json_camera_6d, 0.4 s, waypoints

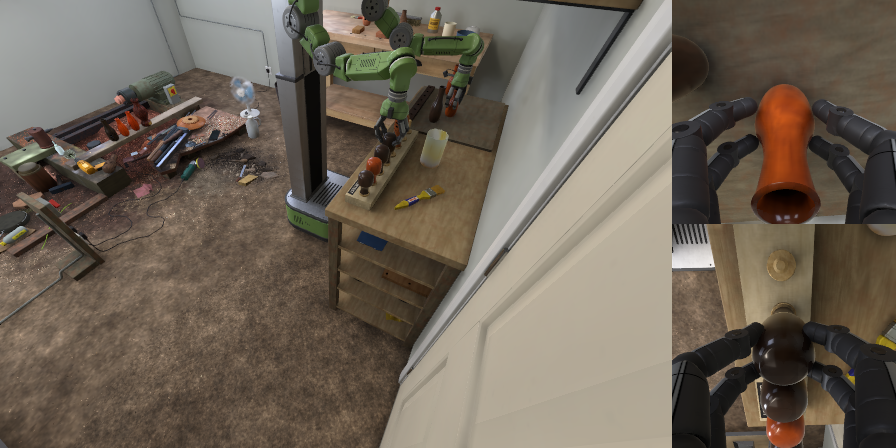R 200 -317 1039, 0 66 75, 88 36 -31, 29, tips 19 -22 146, 18 23 146, -18 23 146, -18 -25 146. L 584 -600 1393, -1 66 75, 58 -60 54, 45, tips 18 31 146, 18 -30 146, -18 -31 146, -18 31 146. Base. Camera 1514, 1 -66 -75
{"right": {"position": [0.200, -0.317, 1.039], "rotation": [0.478, -0.660, 0.579, 0.878, 0.363, -0.312], "gripper": 0.029, "thumb": [0.019, -0.022, 0.146], "index": [0.018, 0.023, 0.146], "middle": [-0.018, 0.023, 0.146], "ring": [-0.018, -0.025, 0.146]}, "left": {"position": [0.584, -0.600, 1.393], "rotation": [-0.812, -0.444, 0.380, 0.584, -0.604, 0.542], "gripper": 0.045, "thumb": [0.018, 0.031, 0.146], "index": [0.018, -0.030, 0.146], "middle": [-0.018, -0.031, 0.146], "ring": [-0.018, 0.031, 0.146]}, "base": [0.000, 0.000, 0.000]}

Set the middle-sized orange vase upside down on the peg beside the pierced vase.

{"right": {"position": [0.200, -0.314, 1.042], "rotation": [0.479, -0.659, 0.580, 0.878, 0.362, -0.314], "gripper": 0.035, "thumb": [0.019, -0.025, 0.146], "index": [0.018, 0.026, 0.146], "middle": [-0.018, 0.026, 0.146], "ring": [-0.018, -0.028, 0.146]}, "left": {"position": [0.584, -0.595, 1.399], "rotation": [-0.812, -0.441, 0.382, 0.584, -0.605, 0.542], "gripper": 0.033, "thumb": [0.018, 0.025, 0.146], "index": [0.018, -0.026, 0.146], "middle": [-0.018, -0.024, 0.146], "ring": [-0.018, 0.024, 0.146]}, "base": [0.000, 0.000, 0.000]}
